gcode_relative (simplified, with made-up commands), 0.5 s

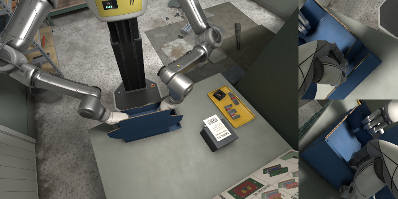R 616 -106 35, 37 2 -93, -2 100 1, 22, tips 15 30 133, 24 67 134, 6 70 134, -11 70 131. L 591 159 73, 12 46 -88, 13 87 48, 0, tips 26 -83 112, 22 -93 114, 5 -91 120, -14 -84 114. Base. Camera 896 -21 766, -51 9 -86, 22 97 -3

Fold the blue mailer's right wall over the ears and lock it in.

T1 G91 G1 X0.1 Y-3.1 Z-5.8 A-0.4 B-0.3 C0.1 S6.4
T1 M100 (thumb) 2.4 6.1 -2.1
T1 M100 (index) -0.1 -5.4 -1.5
T1 M100 (middle) 0.0 -2.2 -1.0
T1 M100 (ring) 0.0 -1.6 0.0
T2 G91 G1 X0.0 Y0.4 Z0.0
T2 M100 (index) 0.9 2.1 -1.1
